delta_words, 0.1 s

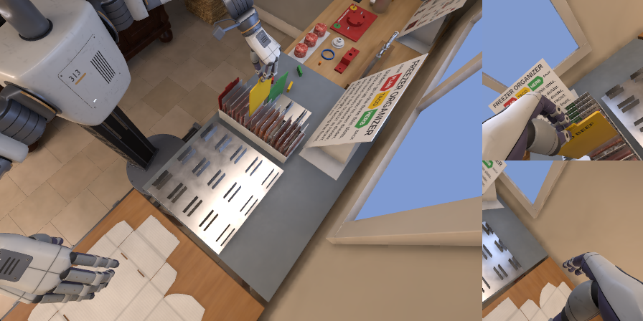R -285 441 -20, 0 100 0, 93 0 -37, 96, tips 15 -12 123, 21 106 124, 4 106 125, -13 107 122, -28 104 102. L 76 578 508, 6 100 -5, -78 8 63, 0, tips 16 -40 124, 24 -52 125, 6 -52 125, -10 -42 56, -22 -42 51. Base. Camera 906, 1 94 35, 100 -1 0

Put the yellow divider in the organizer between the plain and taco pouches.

R right 0 L down 4 cw 1t506459474i494523488m497521486r500501501l500500500 B500500500
